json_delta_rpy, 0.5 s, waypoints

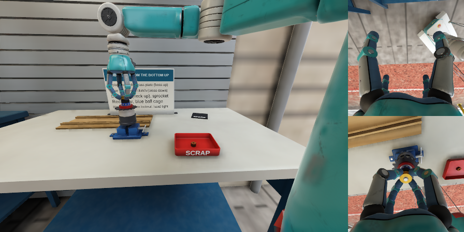R 551 -238 153, 0 0 -100, -99 12 0, 21, tips 0 -17 123, 17 0 123, 0 17 122, -18 0 122. L 471 249 130, 0 0 -100, 0 -100 0, 126, tips 0 73 123, 73 0 123, 0 -73 123, -73 0 123. Base. Head -46 18. Camera 142 -67 215, 66 -68 -32, -72 -70 0

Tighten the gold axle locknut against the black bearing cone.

{"right": {"position": {"x": -0.4, "y": 0.1, "z": 0.6}, "rotation": {"roll": 0.0, "pitch": 0.1, "yaw": -56.8}, "grip": 0.04, "thumb": {"thumb_x": 0.0, "thumb_y": 11.9, "thumb_z": -6.3}, "index": {"index_x": -15.4, "index_y": 0.0, "index_z": -8.4}, "middle": {"middle_x": 0.0, "middle_y": -15.7, "middle_z": -8.8}, "ring": {"ring_x": 15.2, "ring_y": 0.0, "ring_z": -7.2}}, "left": {"position": {"x": 0.0, "y": 0.1, "z": 0.0}}}
